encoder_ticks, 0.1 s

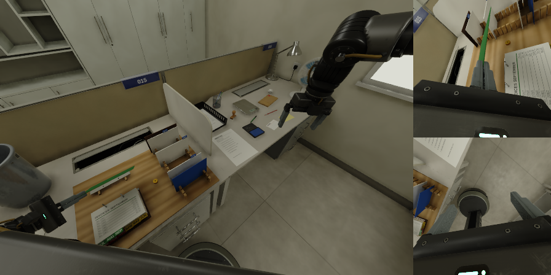R joints 125 28 -126 90 -72 31 147, 569 -285 428, 0 0 -100, 0 -100 0, 110. L joints -23 95 -77 111 72 15 16, 281 528 222, 86 -35 -38, -51 -49 -71, 1. Torso joints 830. Base. Camera 130 10 777, 69 8 -72, 12 -99 0
3472,2367,612,3075,1229,2396,3724,110,1783,3131,1168,3306,2868,2218,2231,1,830,0,0,2048

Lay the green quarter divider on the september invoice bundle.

3472,2366,612,3074,1229,2396,3723,110,1756,3062,1134,3295,2951,2229,2110,0,830,0,0,2048
